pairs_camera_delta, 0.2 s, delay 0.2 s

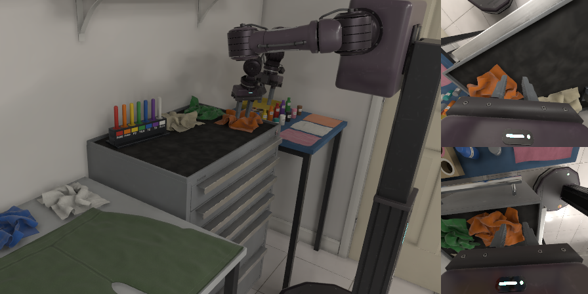R 192 -200 1760, -19 96 21, 82 27 -51, 35. L 88 -130 1603, -16 84 52, -90 9 -42, 32. Base. Camera 1545, 7 -92 -39

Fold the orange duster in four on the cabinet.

R: position x=-16 y=+40 z=+14 rotation rx=+4.4 ry=-4.1 rz=-4.4 | L: position x=+30 y=+12 z=+57 rotation rx=-2.7 ry=+3.5 rz=-1.1 | base forward=+0 left=+0 turn_left=+0.0
